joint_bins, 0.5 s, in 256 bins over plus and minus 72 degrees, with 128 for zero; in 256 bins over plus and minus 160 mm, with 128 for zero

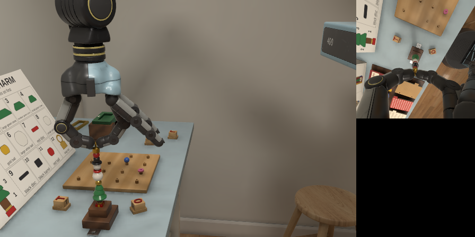R joints 22 54 41 109 -56 40 -141, 679 102 978, 0 0 -100, -97 -25 0, 2, tips 0 -15 159, 30 124 157, 0 11 161, -30 125 157. Torso joints 680. Base. Camera 482 778 1261, 4 -95 -31, -100 -4 0

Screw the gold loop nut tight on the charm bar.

121 124 118 128 139 122 169 0 128 130 126 128 123 133 128 125 125 128 125 131 128 128 128 128
